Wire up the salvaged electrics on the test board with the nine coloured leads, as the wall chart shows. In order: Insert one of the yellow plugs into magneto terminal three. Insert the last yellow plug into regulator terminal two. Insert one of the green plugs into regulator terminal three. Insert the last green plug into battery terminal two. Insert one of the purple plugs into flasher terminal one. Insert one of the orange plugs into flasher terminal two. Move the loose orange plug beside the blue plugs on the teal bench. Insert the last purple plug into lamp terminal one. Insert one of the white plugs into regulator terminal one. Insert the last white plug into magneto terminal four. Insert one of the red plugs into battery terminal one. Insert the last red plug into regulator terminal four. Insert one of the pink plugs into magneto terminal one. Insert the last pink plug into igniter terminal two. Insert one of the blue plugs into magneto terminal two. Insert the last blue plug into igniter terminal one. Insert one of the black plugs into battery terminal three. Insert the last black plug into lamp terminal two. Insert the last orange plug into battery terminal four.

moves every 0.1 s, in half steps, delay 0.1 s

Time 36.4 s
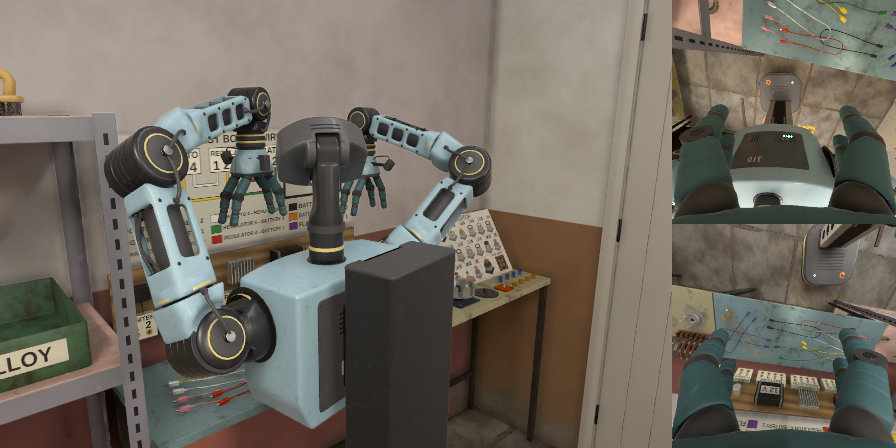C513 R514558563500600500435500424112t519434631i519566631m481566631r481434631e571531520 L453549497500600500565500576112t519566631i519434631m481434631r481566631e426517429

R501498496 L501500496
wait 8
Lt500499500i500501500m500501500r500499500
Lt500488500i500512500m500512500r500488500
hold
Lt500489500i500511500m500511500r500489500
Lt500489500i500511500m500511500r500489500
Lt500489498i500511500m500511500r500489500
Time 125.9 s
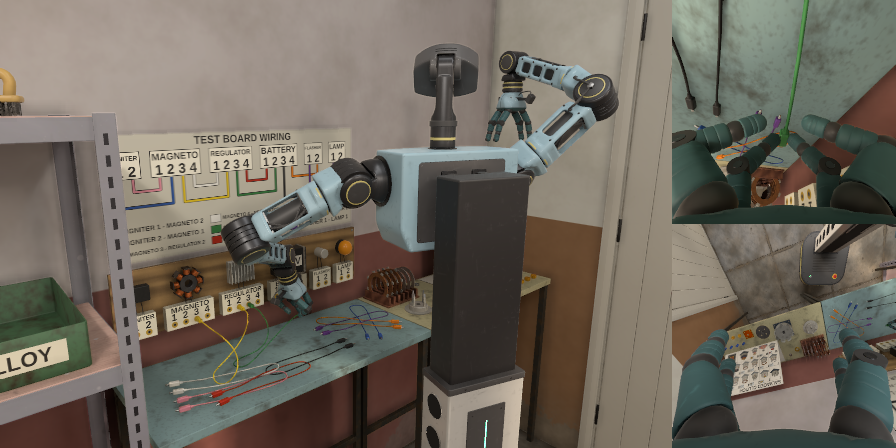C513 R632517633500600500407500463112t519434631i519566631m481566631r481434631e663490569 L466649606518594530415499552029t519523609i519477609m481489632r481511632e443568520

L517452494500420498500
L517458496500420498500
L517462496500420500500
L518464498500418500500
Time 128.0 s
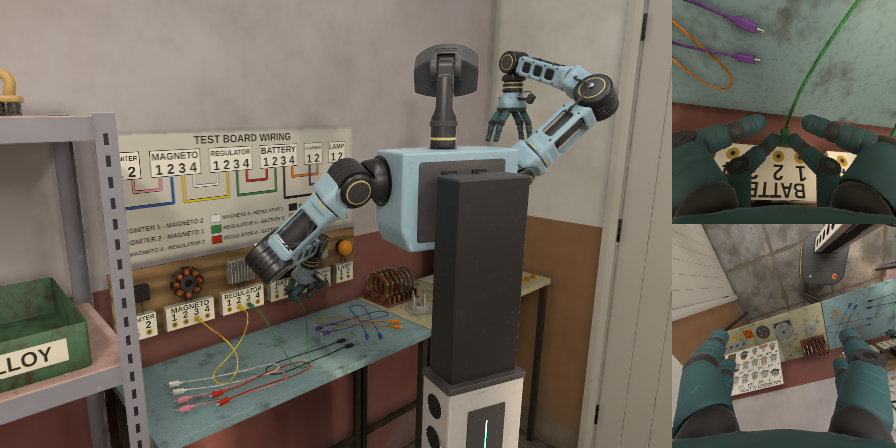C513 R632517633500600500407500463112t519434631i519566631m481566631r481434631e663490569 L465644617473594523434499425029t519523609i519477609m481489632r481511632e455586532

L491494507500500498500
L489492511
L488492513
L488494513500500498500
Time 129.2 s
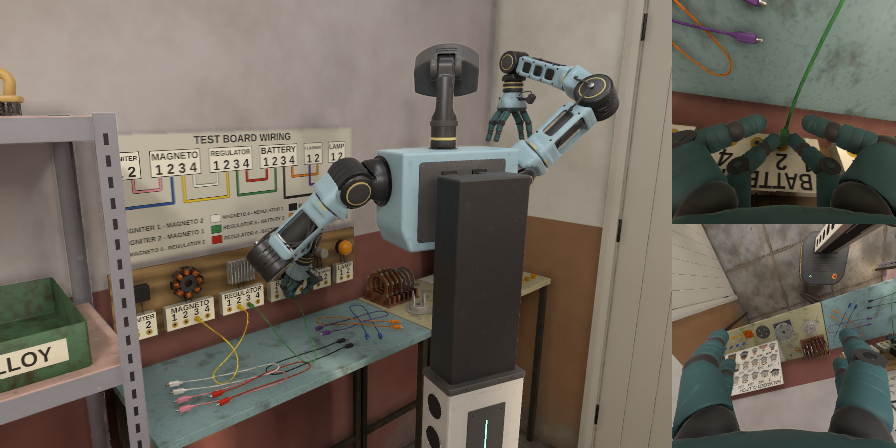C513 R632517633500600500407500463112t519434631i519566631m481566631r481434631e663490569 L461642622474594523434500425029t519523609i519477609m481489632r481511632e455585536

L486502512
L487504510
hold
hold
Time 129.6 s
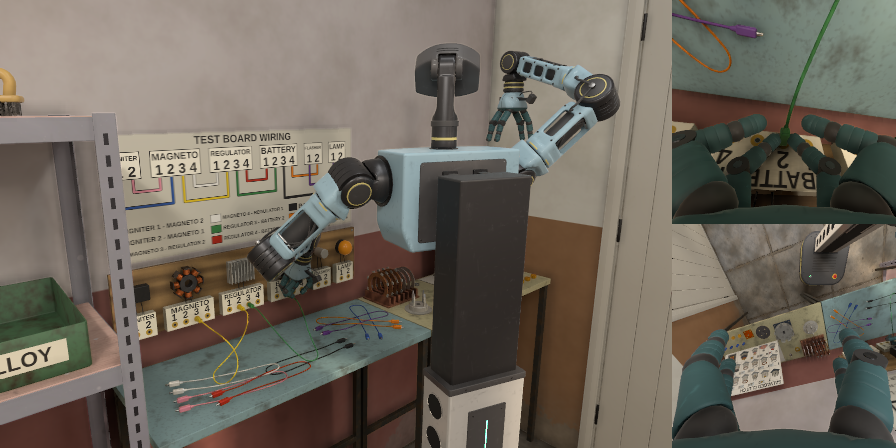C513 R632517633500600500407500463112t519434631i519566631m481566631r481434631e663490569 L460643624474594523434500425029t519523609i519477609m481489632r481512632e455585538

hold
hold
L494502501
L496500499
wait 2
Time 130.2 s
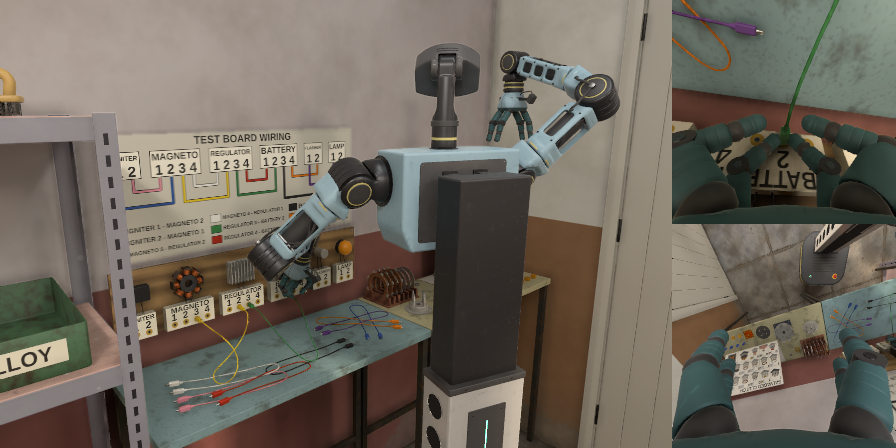C513 R632517633500600500407500463112t519434631i519566631m481566631r481434631e663490569 L459643624474594523434500425029t519523609i519477609m481489632r481512632e455585538

hold
hold
Lm500493500r500507500
Lm500490500r500510500
Lm500491499r500509499
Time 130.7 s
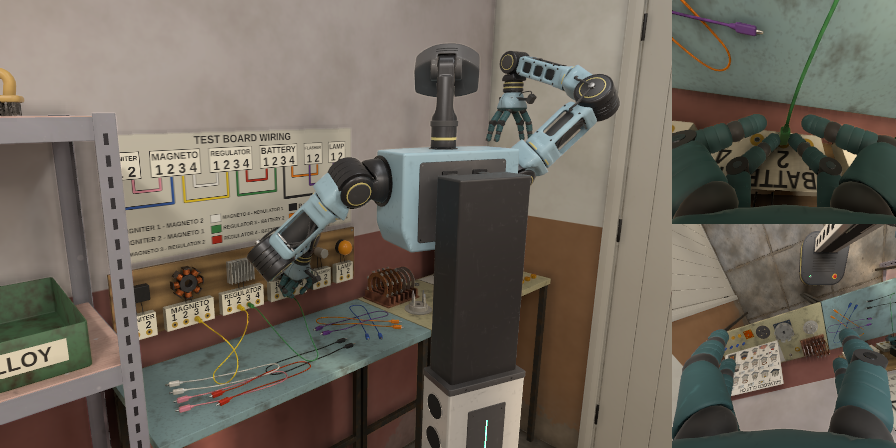C513 R632517633500600500407500463112t519434631i519566631m481566631r481434631e663490569 L459643624474594523434500425029t519523609i519477609m481485632r481515632e455585538

Lm500490499r500508500
Lm500492499r500501500
Lm500494501r500498501
Lm500499502r500496500
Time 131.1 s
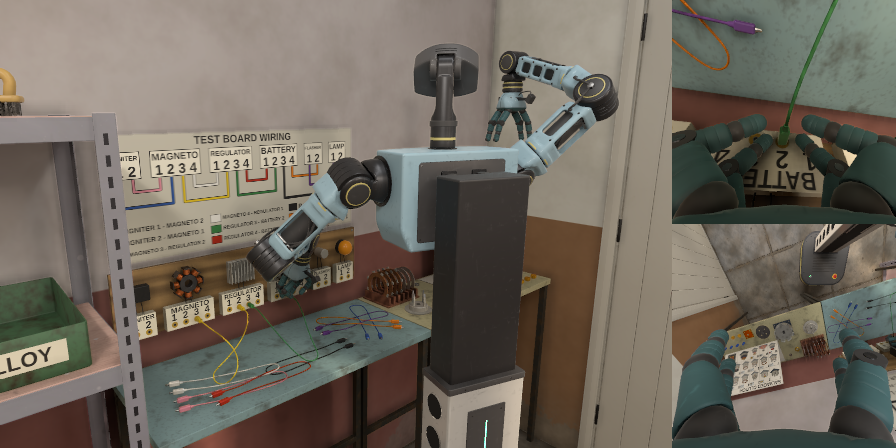C513 R632517633500600500407500463112t519434631i519566631m481566631r481434631e663490569 L459643624474594523434500425029t519523609i519477609m481478631r481521632e455585538

Lm500508502r500497500
Lm500508502
Lm500508502
Lm500509500
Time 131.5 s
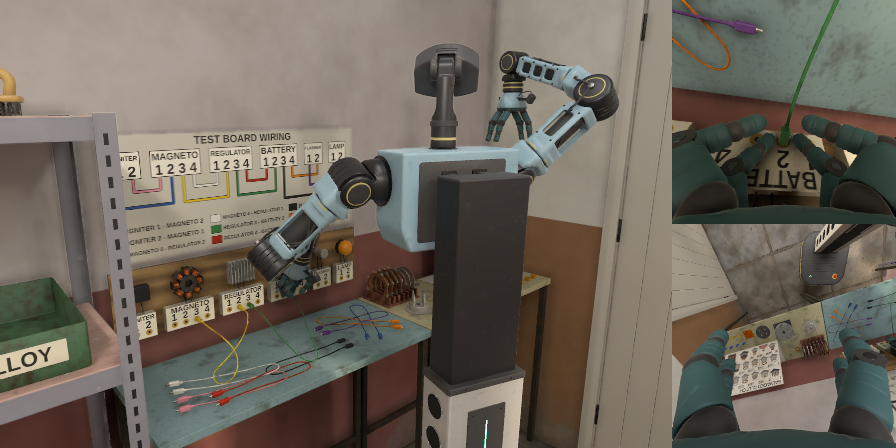C513 R632517633500600500407500463112t519434631i519566631m481566631r481434631e663490569 L459643625474594523434500425029t519523609i519477609m481484633r481518632e455585538

Lm500507499
Lm500503497
Lm500495498
Lm500492498
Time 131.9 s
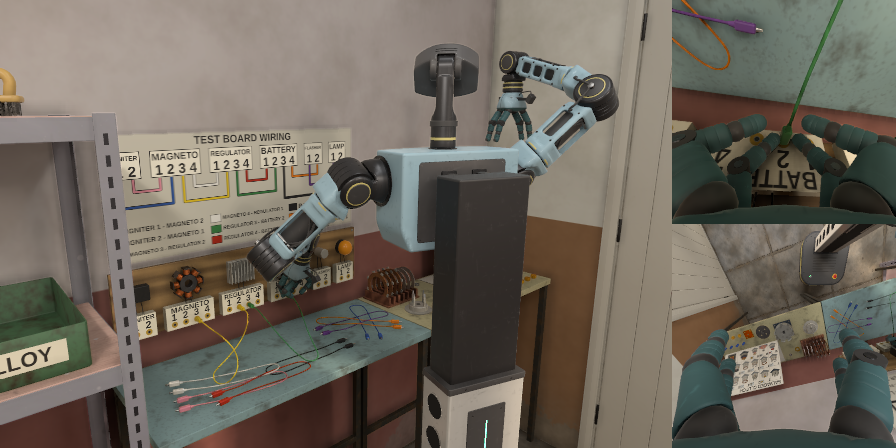C513 R632517633500600500407500463112t519434631i519566631m481566631r481434631e663490569 L459643625474594523434500425029t519523609i519477609m481487632r481518632e455585538

L503494494m500492498
L507486489m500491499
L519472478500498500500m500493500
L537456466500494500500m500497502
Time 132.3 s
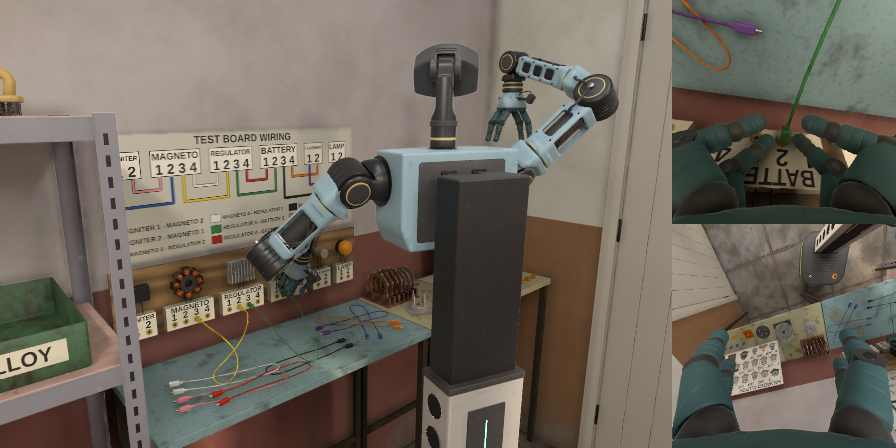C513 R632517633500600500407500463112t519434631i519566631m481566631r481434631e663490569 L460642624474594523434500425029t519523609i519477609m481479631r481518632e455585537

L555452465500482500500m500503501e499500496
L573462477500462500500m500505500r500500499
L579480494500444500500
L579494510500430500500
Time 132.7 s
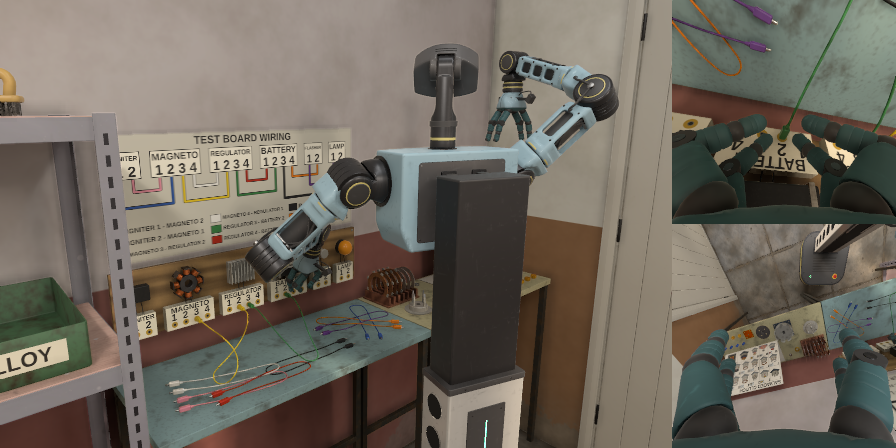C513 R632517633500600500407500463112t519434631i519566631m481566631r481434631e663490569 L469635619471594519447501415029t519523609i519477609m481480632r481518632e457587538

L572504519498424500500
L566510521500422500500
L556518521500422500500
L548526518500422500500
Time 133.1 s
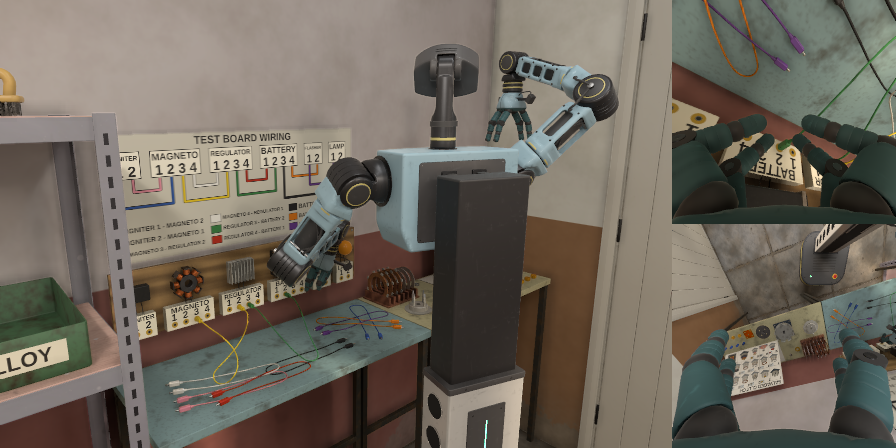C513 R632517633500600500407500463112t519434631i519566631m481566631r481434631e663490569 L480636622466594505487500401029t519523609i519477609m481481631r481518631e469593549

L538534517500422500500
L530542518500422500500
L522550517500424500500
L514558514500426500500
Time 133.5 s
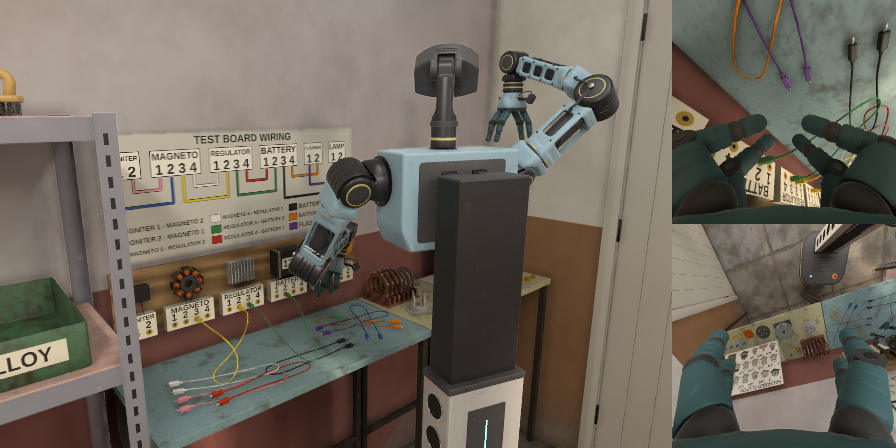C513 R632517633500600500407500463112t519434631i519566631m481566631r481434631e663490569 L485643625467594489530500404029t519523609i519477609m481481631r481518631e481596558

L509564511500432500500
L503568508502442500500
L499564504502458500500
L498552500502476500500
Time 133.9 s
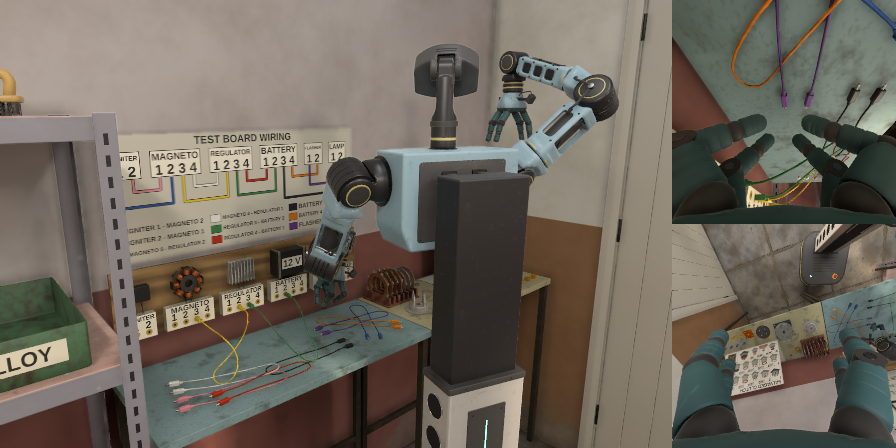C513 R632517633500600500407500463112t519434631i519566631m481566631r481434631e663490569 L487653627472594479560499420029t519523609i519477609m481481631r481518631e489595563

L498538498
L500522498
hold
hold
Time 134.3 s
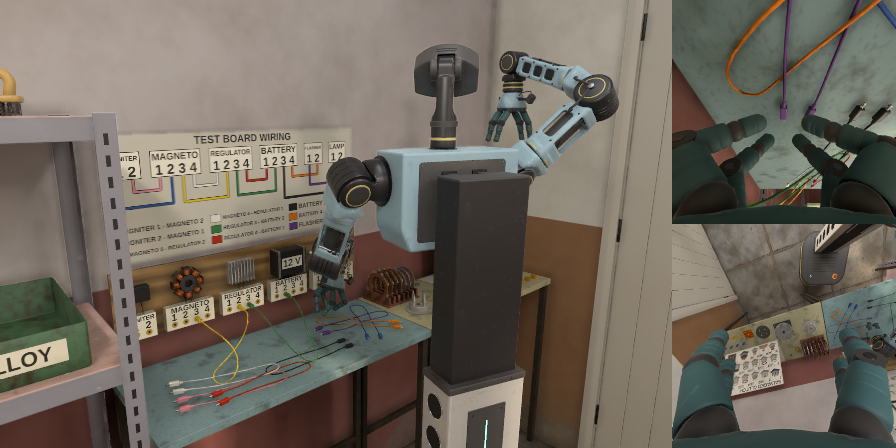C513 R632517633500600500407500463112t519434631i519566631m481566631r481434631e663490569 L487658627473594478564500423029t519523609i519477609m481481631r481518631e490595564

hold
L498500498
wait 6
L497500496
hold
hold
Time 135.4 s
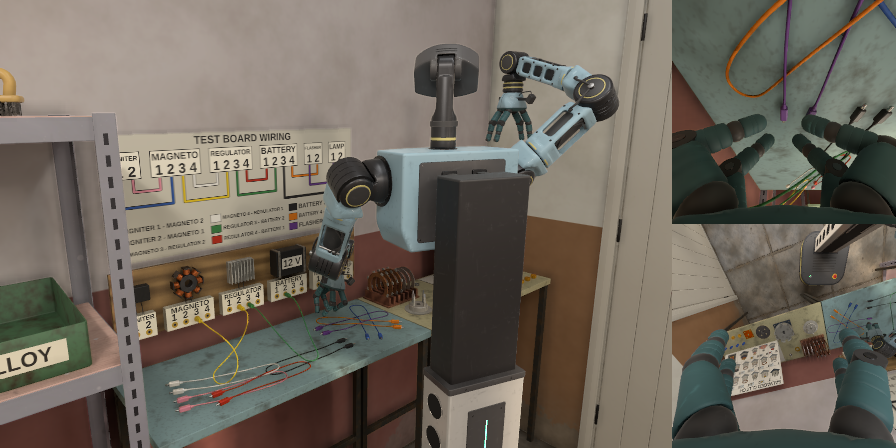C513 R632517633500600500407500463112t519434631i519566631m481566631r481434631e663490569 L486658627473594478563500423029t519523609i519477609m481481631r481518631e490595564

hold
L500498498
hold
L500502498
L498508498
L496520498
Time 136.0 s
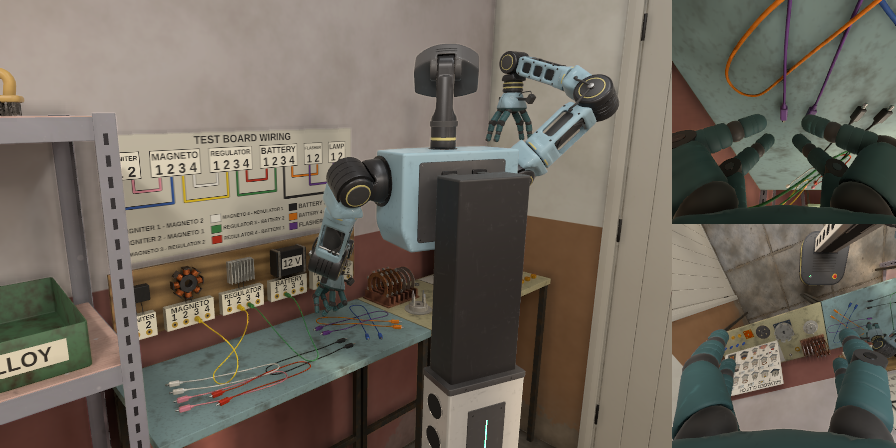C513 R632517633500600500407500463112t519434631i519566631m481566631r481434631e663490569 L486658627473594478563500423029t519523609i519477609m481481631r481518631e490595564

L496530498
L496538498
L497544496
L497542496
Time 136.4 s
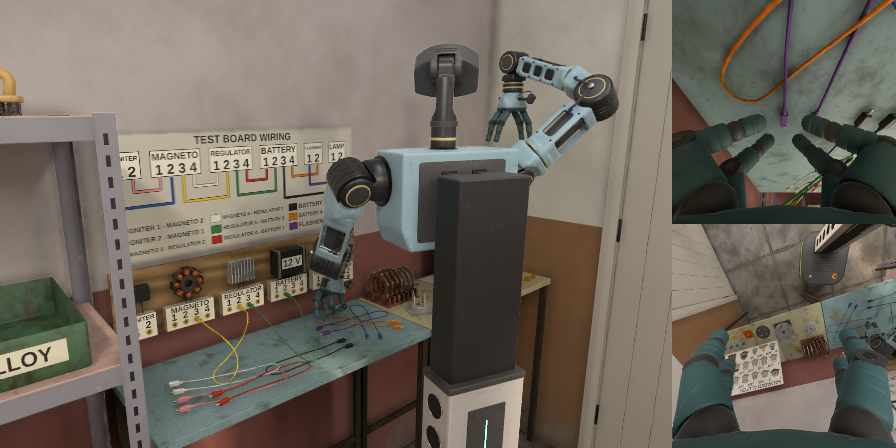C513 R632517633500600500407500463112t519434631i519566631m481566631r481434631e663490569 L486663627473594478563500423029t519523609i519477609m481481631r481518631e491595565

L496538498
L498528498
L498520498
hold
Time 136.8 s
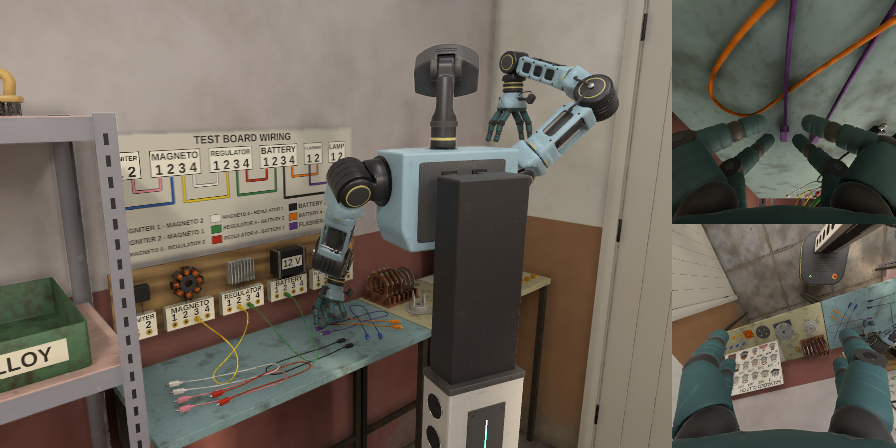C513 R632517633500600500407500463112t519434631i519566631m481566631r481434631e663490569 L486669627473594478564500423029t519523609i519477609m481481631r481518631e493594567

L498506498
hold
hold
hold
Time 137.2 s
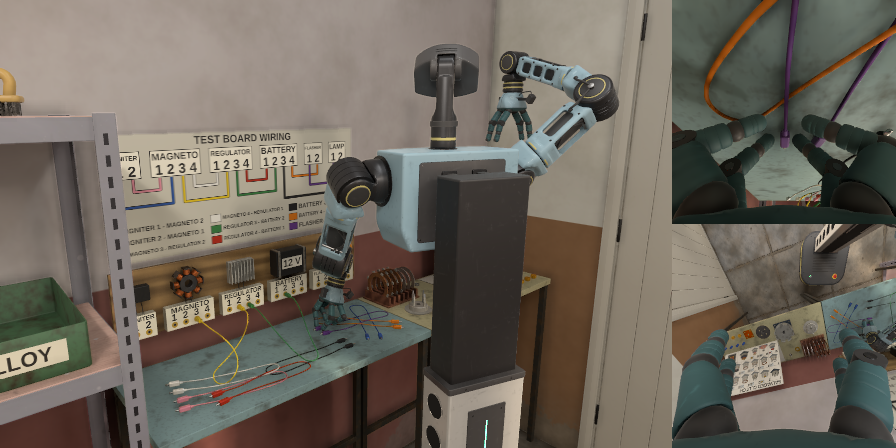C513 R632517633500600500407500463112t519434631i519566631m481566631r481434631e663490569 L486671627473594478563500423029t519523609i519477609m481481631r481518631e493594567

Lm500506500r500494500
Lm500511500r500490500
hold
hold
Lm500508498r500492498
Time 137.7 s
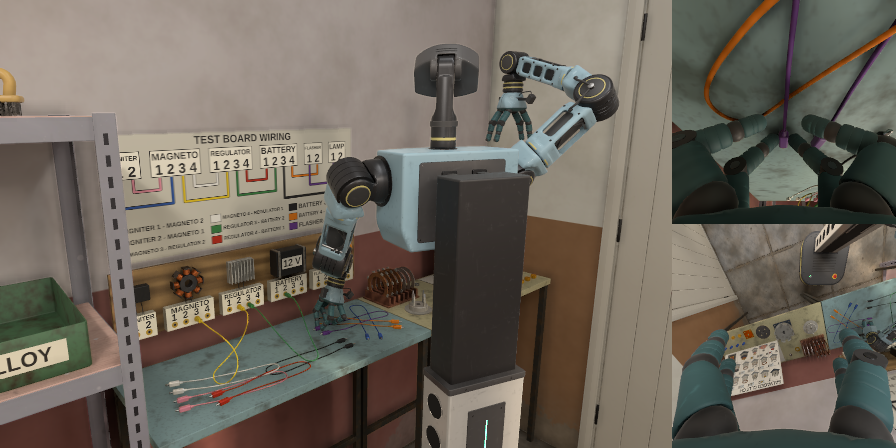C513 R632517633500600500407500463112t519434631i519566631m481566631r481434631e663490569 L486670627473594478563500423029t519523609i519477609m481488632r481512632e493594567

Lm500512496r500488496
Lm500516494r500485494
Lm500517493r500483492
Lm500518492r500482492
hold
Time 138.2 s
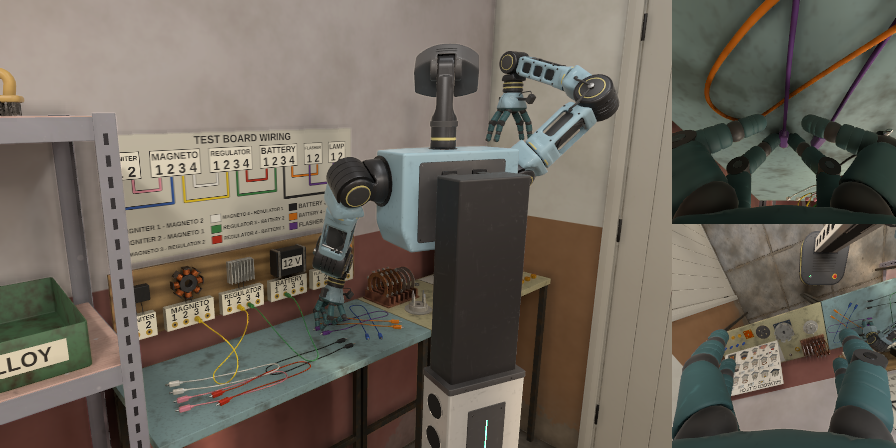C513 R632517633500600500407500463112t519434631i519566631m481566631r481434631e663490569 L486670627473594478563500423029t519523609i519477609m481489632r481511632e493594567

hold
L500486498
L500470498500504500500
L502446498500518500500
L507428495500536502500
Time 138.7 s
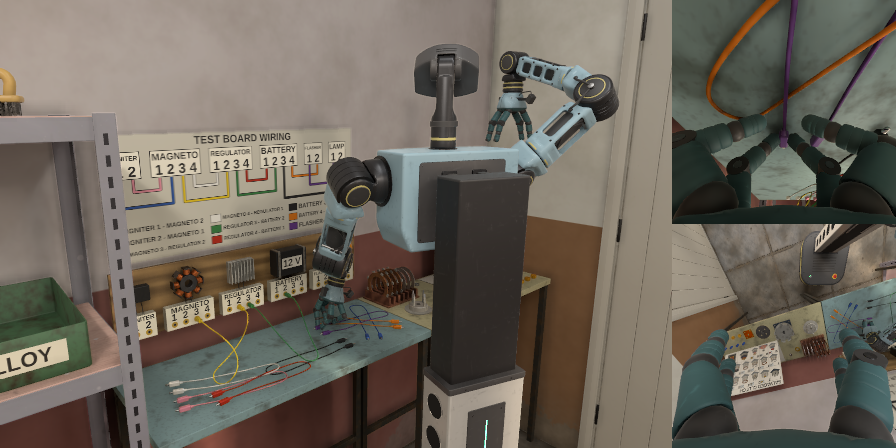C513 R632517633500600500407500463112t519434631i519566631m481566631r481434631e663490569 L486668627473594478563500422029t519523609i519477609m481489632r481511632e492595565

L513420492500556502500
L515420490500570502500e455508460
L517426490500578500500
L515432492498580500500
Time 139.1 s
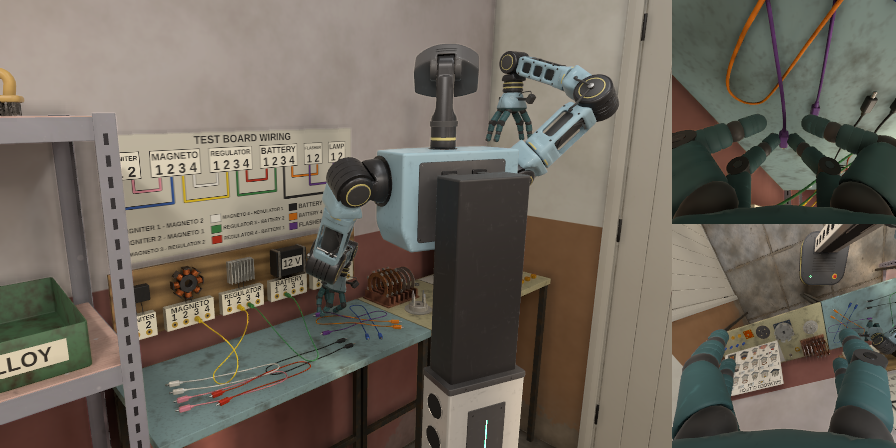C513 R632517633500600500407500463112t519434631i519566631m481566631r481434631e663490569 L488656627467594488537501407029t519523609i519477609m481489632r481511632e486597559

L515436492498582500500
L515440492498582500500
L515440490498582500500
L515442490498582502500
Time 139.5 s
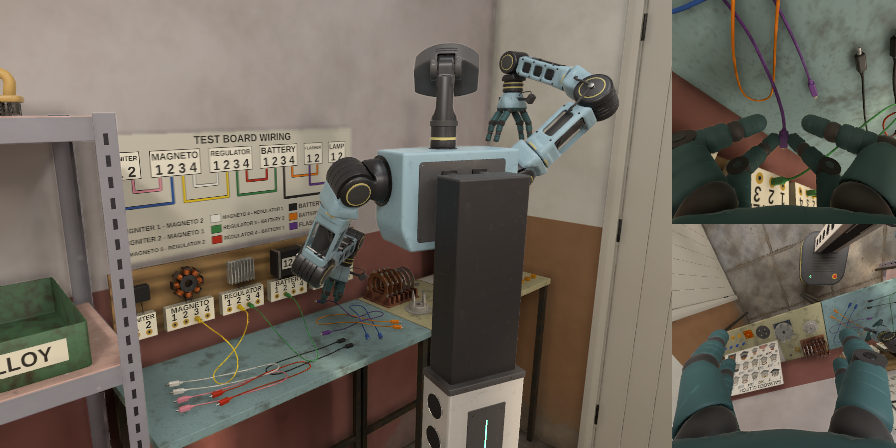C513 R632517633500600500407500463112t519434631i519566631m481566631r481434631e663490569 L490646626465594503493501400029t519523609i519477609m481489632r481511632e478596554

L520444488500582502500
L524452489500582500500
L520478505500580500500
L511506524498576500500
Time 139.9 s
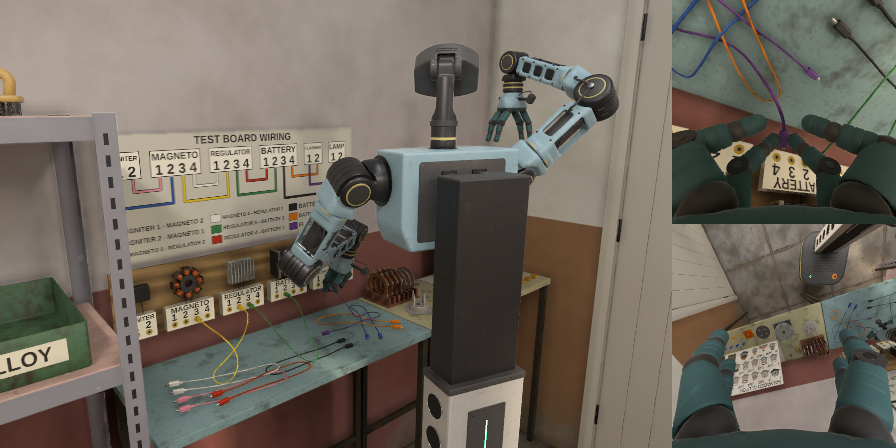C513 R632517633500600500407500463112t519434631i519566631m481566631r481434631e663490569 L493637625469593518450500413029t519523609i519477609m481489632r481511632e470593550

L496528546500562500500
L486534559500544500500
L485530557500526500500
L486522545
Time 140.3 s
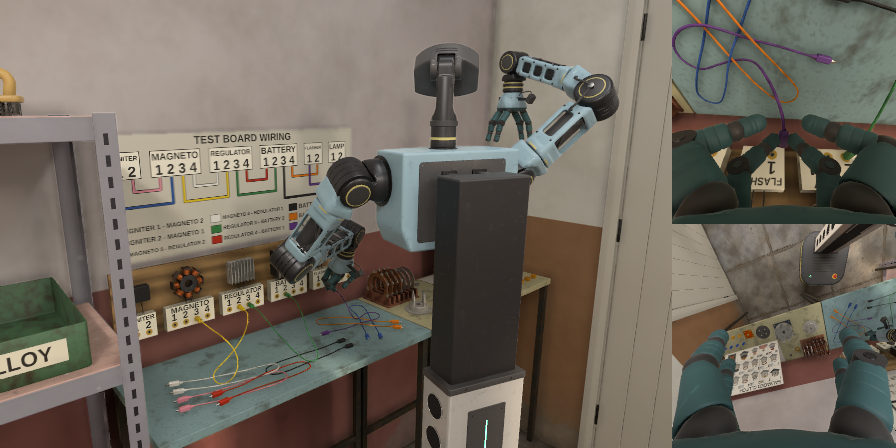C513 R632517633500600500407500463112t519434631i519566631m481566631r481434631e663490569 L493641632476594526425500434029t519523609i519477609m481489632r481511632e468591553

L491514525
L495508511
L498502504
hold
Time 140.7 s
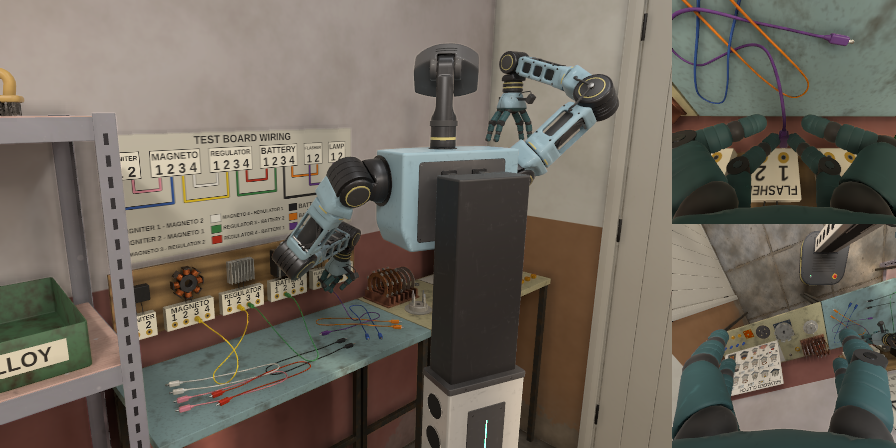C513 R632517633500600500407500463112t519434631i519566631m481566631r481434631e663490569 L492643637477594527423499437029t519523609i519477609m481489632r481511632e469590555

hold
hold
L496498501500500498500
L493496505
L489494509500498498500
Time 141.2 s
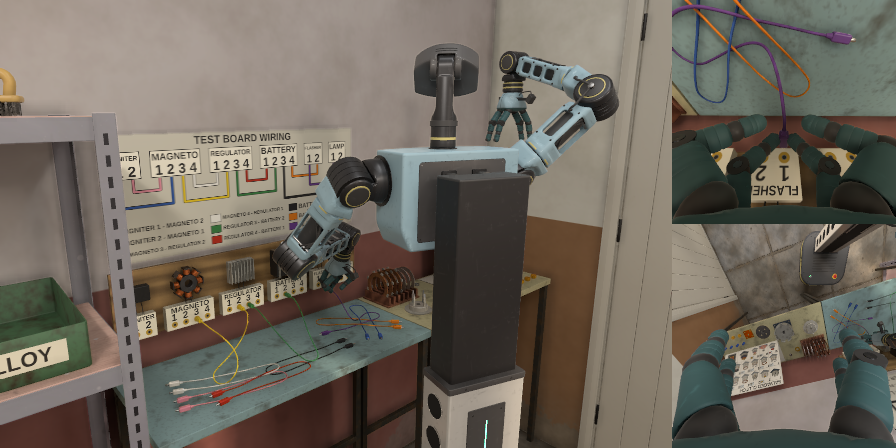C513 R632517633500600500407500463112t519434631i519566631m481566631r481434631e663490569 L492643638478594527423500437029t519523609i519477609m481489632r481511632e469590555

L489492511500498498500
L486492512
L486494512
L486496512500500498500
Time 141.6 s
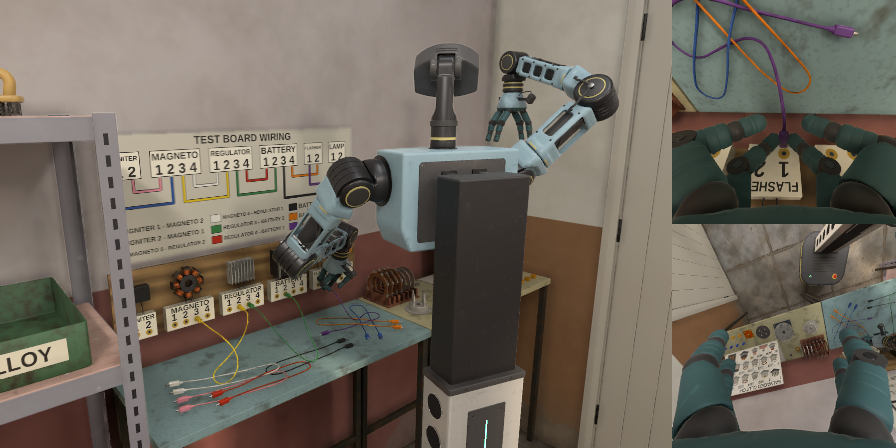C513 R632517633500600500407500463112t519434631i519566631m481566631r481434631e663490569 L490642640478594527423500436029t519523609i519477609m481489632r481511632e469590556

L486498512
L486498512
L488500513
L488502513
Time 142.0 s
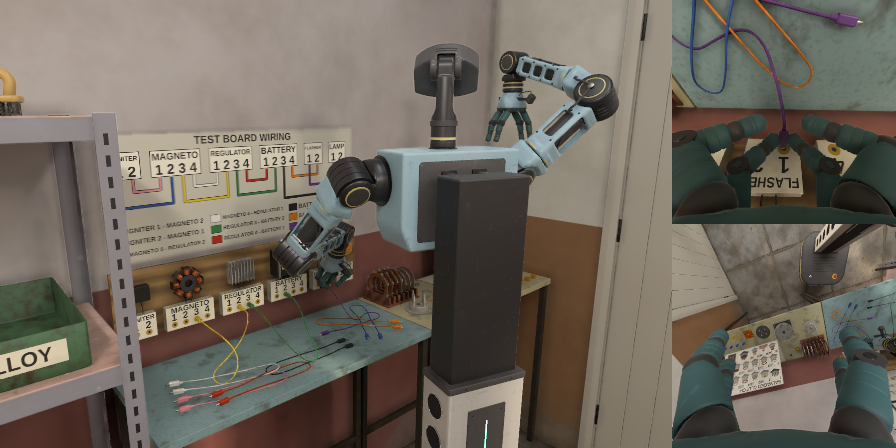C513 R632517633500600500407500463112t519434631i519566631m481566631r481434631e663490569 L488642642479594527423501436029t519523609i519477609m481489632r481511632e469589558

L488502513
L488502513
L488502513
L486502512
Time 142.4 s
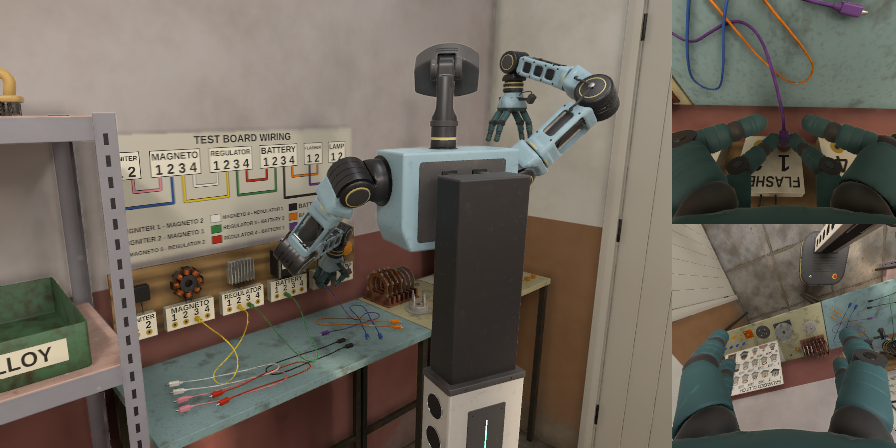C513 R632517633500600500407500463112t519434631i519566631m481566631r481434631e663490569 L487643644479594527423501436029t519523609i519477609m481489632r481511632e469588559

L486502512
L489502511
hold
hold
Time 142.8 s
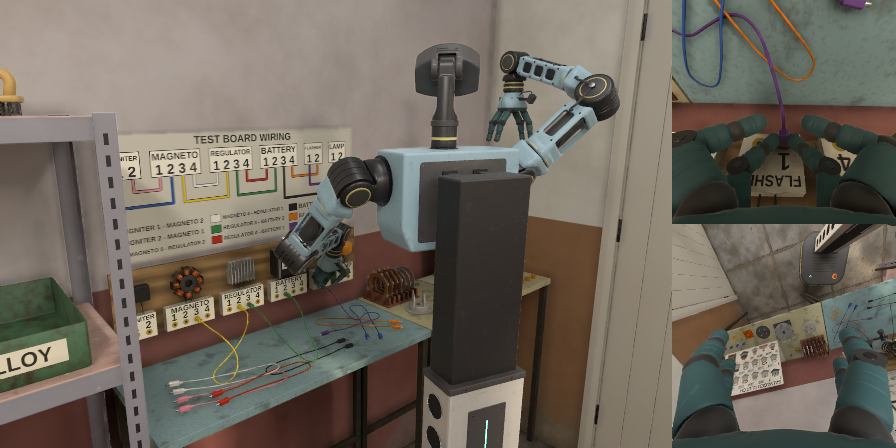C513 R632517633500600500407500463112t519434631i519566631m481566631r481434631e663490569 L486643645479594527423501436029t519523609i519477609m481489632r481511632e469588559

L494500503
L496500501
L498500500
hold
hold
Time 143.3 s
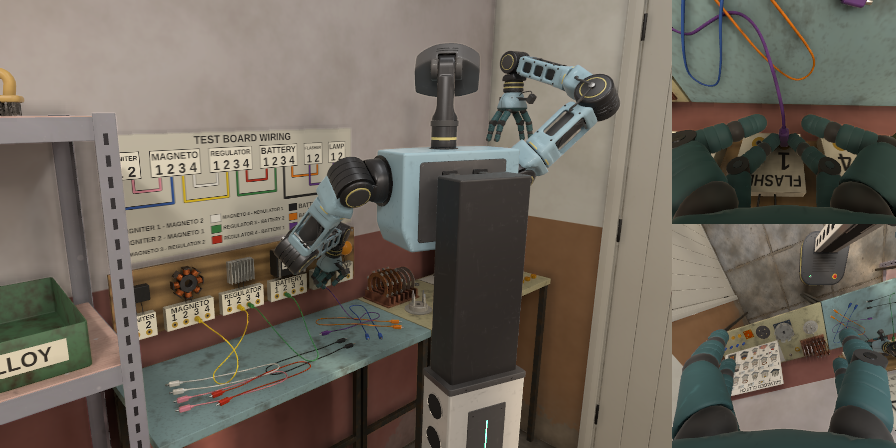C513 R632517633500600500407500463112t519434631i519566631m481566631r481434631e663490569 L486643645479594527423501436029t519523609i519477609m481489632r481511632e469588559

hold
hold
Lm500490500r500510500
Lm500491499r500509499
hold
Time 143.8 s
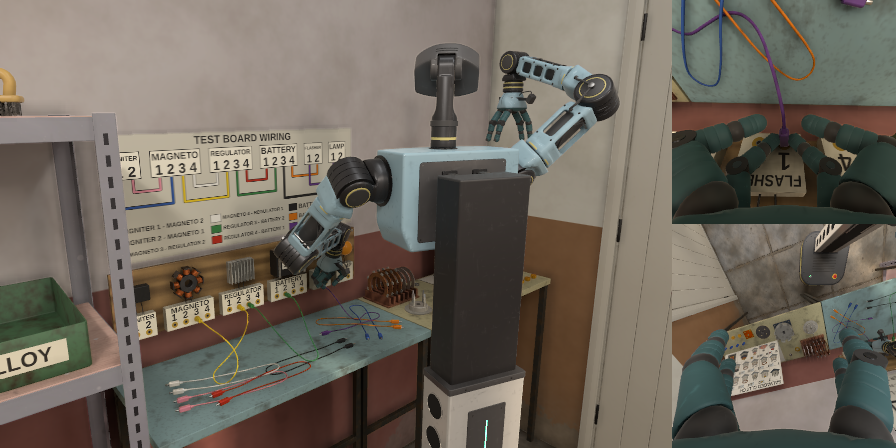C513 R632517633500600500407500463112t519434631i519566631m481566631r481434631e663490569 L486643645479594527423501436029t519523609i519477609m481487632r481514632e469588559

Lm500494499r500506499
Lm500499500r500501500
Lm500501500r500499500
Lr500498500
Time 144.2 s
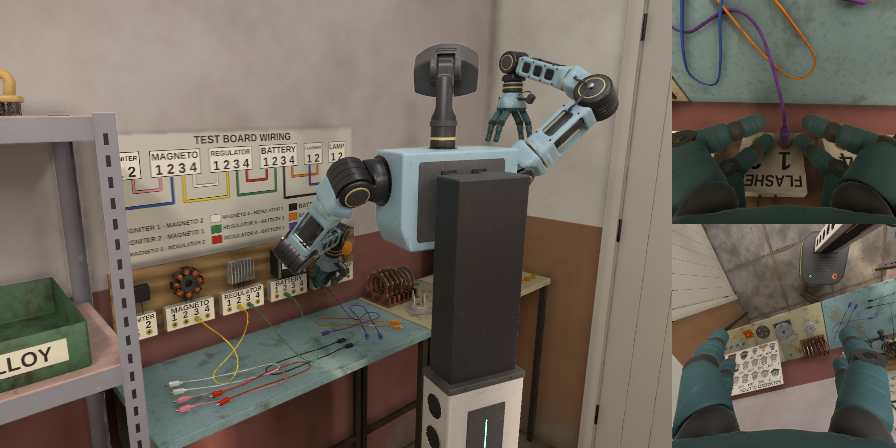C513 R632517633500600500407500463112t519434631i519566631m481566631r481434631e663490569 L485643646479594527423501436029t519523609i519477609m481480631r481520631e469588559

hold
hold
L505488491
L512476481
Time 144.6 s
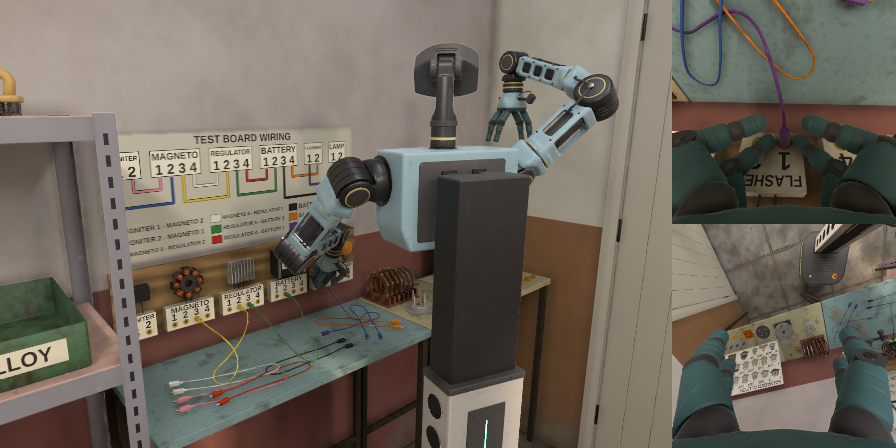C513 R632517633500600500407500463112t519434631i519566631m481566631r481434631e663490569 L486643645479594527423501436029t519523609i519477609m481481631r481519631e469588559

L531462464500504500500
L547458452500514500500
L561472447500534500500
L565494450498554500500
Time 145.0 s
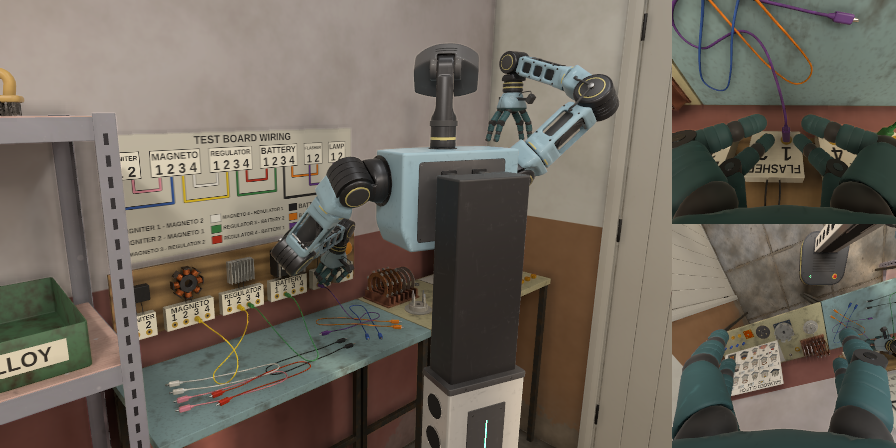C513 R632517633500600500407500463112t519434631i519566631m481566631r481434631e663490569 L492637640481594529419501441029t519523609i519477609m481482631r481519631e467589556

L562512456498570500500
L555520465500578500500
L548524470500582500500
L542524473500582500500
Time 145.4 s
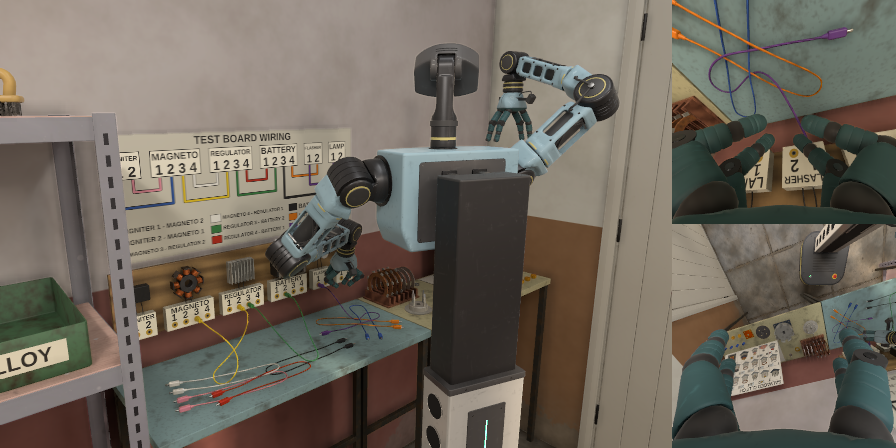C513 R632517633500600500407500463112t519434631i519566631m481566631r481434631e663490569 L502639634493594533403500477029t519523609i519477609m481482631r481519631e463588551

L537522477500582498500
L535520480500582498500
L534520484500582498500
L532520488502582500500
